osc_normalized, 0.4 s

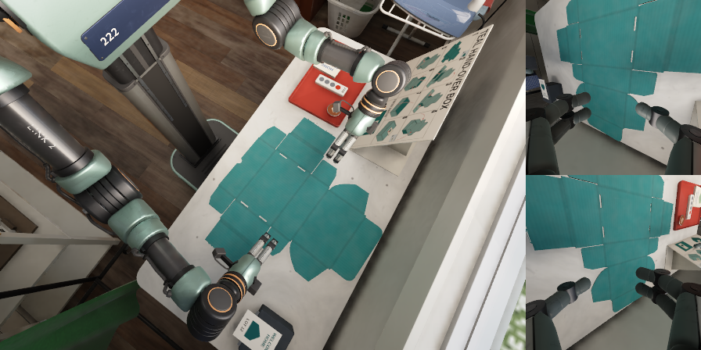R 549 -203 171, 0 54 -84, 1 84 54, 59, tips 0 -39 137, 12 37 138, -12 37 138. L 550 147 171, 0 -55 -84, 1 84 -55, 59, tips 0 38 137, 12 -38 138, -12 -38 138. Base. Camera 566 -174 853, -20 19 -96, 78 62 -4

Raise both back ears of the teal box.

[0.003, -0.002, -0.220, 0.000, 0.000, 0.000, 0.06, 0.000, 0.000, 0.000, 0.000, 0.000, 0.000, 0.000, 0.000, 0.000, -0.002, 0.001, -0.222, 0.000, 0.000, 0.000, 0.06, 0.000, 0.000, 0.000, 0.000, 0.000, 0.000, 0.000, 0.000, 0.000, 0.000, 0.000, 0.000]
